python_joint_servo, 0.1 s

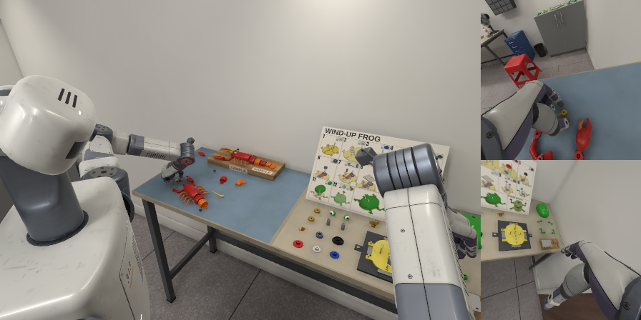R joints 94 31 -67 90 -118 94 -128, 633 -129 289, 0 0 -100, 100 0 0, 96, tips 15 -12 123, 21 106 124, 4 106 125, -13 107 122, -28 104 102. L joints 83 105 -107 99 53 -91 159, 234 730 16, 16 30 -94, 88 -48 0, 13, tips 15 -27 124, 16 -67 125, 6 -44 75, -10 -40 66, -21 -39 60. Torso joints 599. Base. Camera 228 -386 685, 24 85 -48, 96 -29 -3
right.servo_j([1.637, 0.546, -1.167, 1.577, -2.059, 1.640, -2.229])
right.gripper.move(0.096)
right.move_thumb(0.015, -0.012, 0.123)
right.move_index(0.021, 0.106, 0.124)
right.move_middle(0.004, 0.106, 0.125)
right.move_ring(-0.013, 0.107, 0.122)
right.move_little(-0.028, 0.104, 0.102)
left.servo_j([1.449, 1.840, -1.865, 1.730, 0.931, -1.581, 2.776])
left.gripper.move(0.013)
left.move_thumb(0.015, -0.027, 0.124)
left.move_index(0.016, -0.067, 0.125)
left.move_middle(0.006, -0.044, 0.075)
left.move_ring(-0.010, -0.040, 0.066)
left.move_little(-0.021, -0.039, 0.060)
torso.move(0.599)
base.move(0.000, 0.000, 0.000)

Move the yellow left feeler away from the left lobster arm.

left.servo_j([1.449, 1.841, -1.866, 1.732, 0.930, -1.580, 2.776])
left.gripper.move(0.010)
left.move_thumb(0.015, -0.030, 0.124)
left.move_index(0.016, -0.066, 0.125)
left.move_ring(-0.010, -0.040, 0.067)
